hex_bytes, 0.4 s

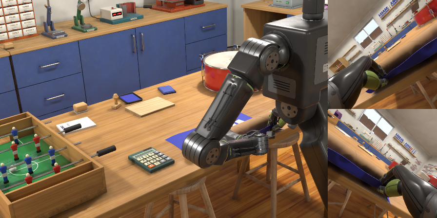R 386 818 1703, -35 82 45, -50 -57 65, 0, tips 16 38 125, 23 50 126, 3 49 126, -13 47 122, -28 49 109. L 158 819 1535, -37 81 45, 49 58 -64, 0, tips 15 -34 125, 21 -48 125, 4 -47 126, -12 -47 122, -27 -49 109. Base. Camera 851, -2 39 92, 100 6 0

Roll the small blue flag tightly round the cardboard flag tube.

7FD8107F4814801801FFF8008008008008008008008008008008008008008008007FB7EF7F97F67F77F5FFF80B7B97E57F88297F680B8147F7800800800800800800800800800
